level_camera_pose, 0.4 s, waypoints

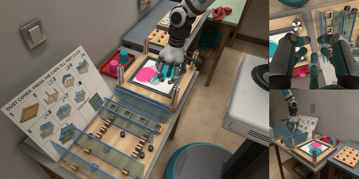R 137 564 592, -10 98 -15, -99 -10 5, 36, tips 0 -26 147, 25 -8 146, 15 21 146, -15 21 146, -25 -8 147. Base. Camera 777, 0 73 68, 100 0 0
R534641398490598485401490505036t500500500i500500500m500500500r500500500l500500500 B500500500

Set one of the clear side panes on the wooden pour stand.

R531642398487597479406495533036t500499500r500501500l499500500
